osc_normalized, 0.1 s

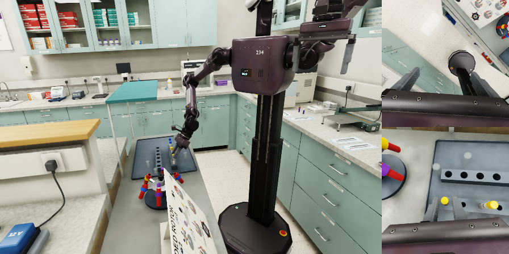R 413 -326 93, 52 -26 -82, -44 -90 0, 27. L 421 353 608, 0 0 -100, 0 -100 0, 110. Base. Camera 1098 518 684, -66 -66 -36, -70 72 -5

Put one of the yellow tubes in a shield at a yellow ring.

[0.000, 0.000, 0.000, 0.000, 0.000, 0.000, 0.87, 0.000, 0.000, 0.000, 0.000, 0.000, 0.000, -1.00, 0.000, 0.000, 0.000]
